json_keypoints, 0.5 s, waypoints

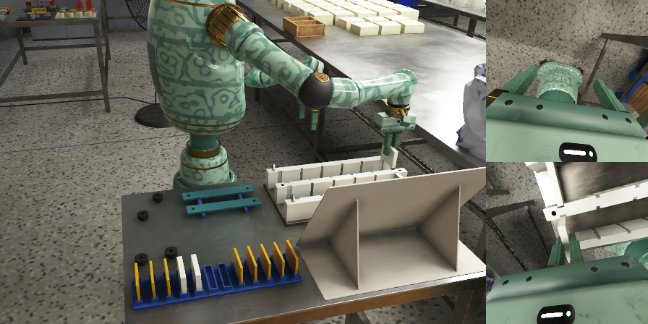R 502 -428 913, 0 -1 -100, -100 1 0, 11. L 411 13 836, 0 0 -100, 0 -100 0, 110. Base. Camera -242 -1538 1545, 22 85 -47, 97 -25 1
{"right": {"points": [501.7, -427.2, 1032.5, 517.1, -428.1, 912.5, 486.2, -427.7, 912.5]}, "left": {"points": [411.6, 12.8, 956.0, 411.6, -52.2, 836.0, 411.4, 77.8, 836.1]}, "base": [0.0, 0.0, 0.000]}

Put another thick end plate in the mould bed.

{"right": {"points": [500.7, -428.6, 1023.3, 510.6, -429.4, 903.3, 490.6, -429.2, 903.3]}, "left": {"points": [411.7, 12.9, 956.0, 411.6, -52.1, 835.9, 411.4, 77.9, 836.0]}}
